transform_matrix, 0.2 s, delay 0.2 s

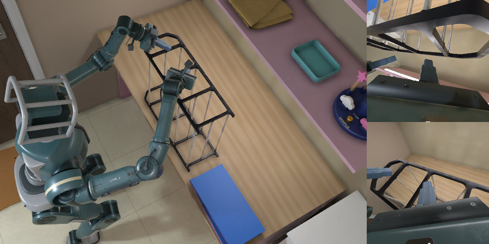R 617 68 453, 58 60 -54, 72 -69 0, 0. L 586 214 451, 78 -36 -51, 43 90 1, 0. Base. Camera 153 -779 1728, 25 43 -87, 93 -36 8
right matrix: 0.375 0.719 0.585 0.617 0.393 -0.695 0.603 0.068 0.839 0.003 -0.543 0.453; gripper: 0.000
left matrix: -0.463 0.427 0.777 0.586 0.225 0.904 -0.363 0.214 -0.857 0.007 -0.515 0.451; gripper: 0.000
base: 0.000 0.000 0.000

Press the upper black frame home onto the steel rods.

right matrix: 0.395 0.685 0.613 0.605 0.374 -0.729 0.573 0.110 0.839 0.003 -0.544 0.437
left matrix: -0.469 0.405 0.785 0.585 0.213 0.914 -0.345 0.241 -0.857 0.006 -0.515 0.423
